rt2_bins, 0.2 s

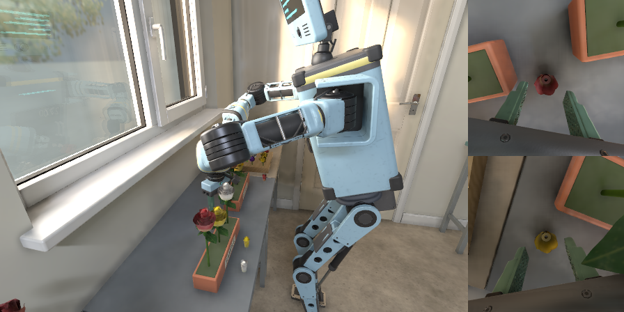R 482 -84 57, 0 -1 -100, -60 80 -1, 51. L 420 220 57, 1 0 -100, 39 92 1, 50. Base. Camera 135 946 590, 26 -89 -39, -96 -27 -3

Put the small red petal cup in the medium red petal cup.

0 128 128 128 128 128 128 136 127 128 127 128 128 128 138 128 128 128
